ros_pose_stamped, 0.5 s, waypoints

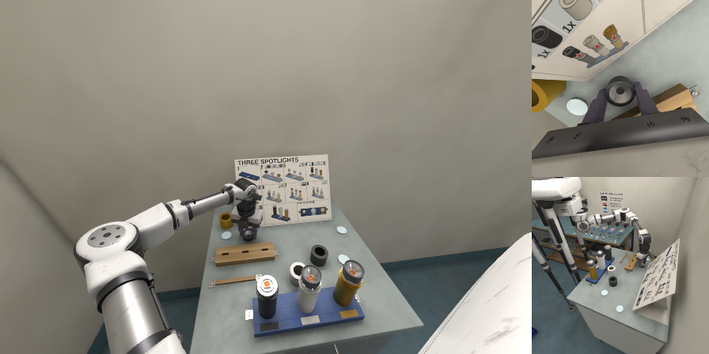R 721 -227 915, 1 0 -100, -70 -72 0, 47. Base. Camera 249 -44 1486, 75 -42 -51, -49 -87 0
pose: {position: {x: 0.7213, y: -0.2267, z: 0.9147}, orientation: {x: 0.926, y: -0.376, z: 0.004, w: 0.000}}
gripper: {position: 0.0471}
base: {forward: 0.0000, left: 0.0000, turn_left: 0.000}

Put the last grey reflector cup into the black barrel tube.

pose: {position: {x: 0.7102, y: -0.2261, z: 0.9497}, orientation: {x: 0.926, y: -0.377, z: 0.004, w: 0.000}}
gripper: {position: 0.0367}
base: {forward: -0.0005, left: -0.0002, turn_left: 0.000}
